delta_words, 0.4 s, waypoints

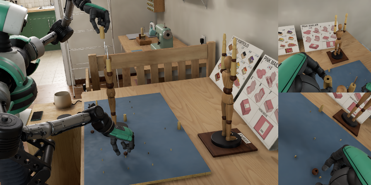R -104 638 1045, -3 99 10, 94 -1 33, 15, tips 15 25 125, 15 68 125, 6 43 74, -10 40 66, -21 39 60. L -173 218 1323, 8 83 -56, -99 0 -14, 6, tips 16 -33 124, 16 -62 125, 7 -45 63, -10 -43 55, -22 -42 51. Base. Camera 679, -3 36 93, 100 7 0

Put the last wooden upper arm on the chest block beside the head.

R down 1 tipaway 0 close 1t500500500i500500500m500500499r500500500l500500500 L right 7 near 10 ccw 1 close 6t501488496i502511497m500500500r500501500l500500500 B500500500
